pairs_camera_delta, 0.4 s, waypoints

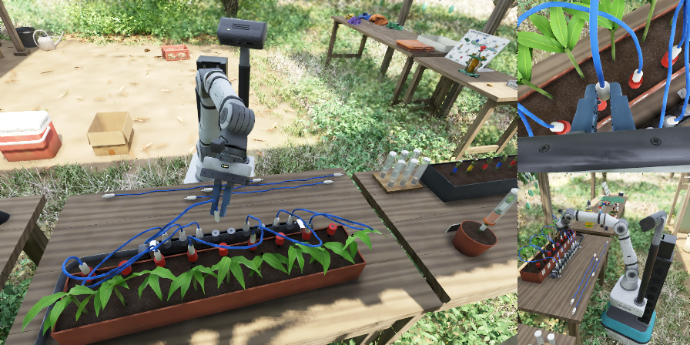R -96 91 636, -20 98 -4, -97 -19 15, 12. Base. Camera 726, 6 -77 -64

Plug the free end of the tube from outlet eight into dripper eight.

position x=+6 y=+50 z=+32 rotation rx=-2.9 ry=-1.8 rz=+0.2 grip=-12 | base forward=+0 left=+0 turn_left=+0.0
